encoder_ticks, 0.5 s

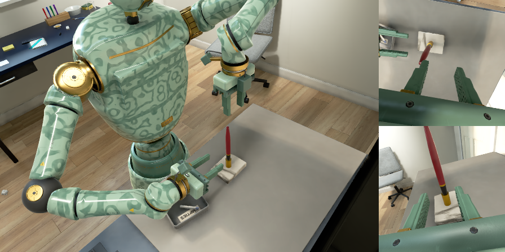R joints 55 52 -68 104 -48 45 -101, 457 -70 109, 4 98 -18, 100 -4 -1, 45. L joints 130 19 -104 101 -93 98 -138, 448 43 251, -1 -1 -100, 8 100 -1, 45. Torso joints 265. Base. Camera 813 -428 741, -57 46 -68, 70 70 -11
2677,2641,1278,3237,1507,2556,899,45,3524,2267,869,3193,987,3167,475,45,265,0,0,2048

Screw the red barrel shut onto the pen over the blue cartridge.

2697,2698,1306,3271,1520,2593,916,45,3570,2387,861,3288,993,3200,436,45,265,0,0,2048
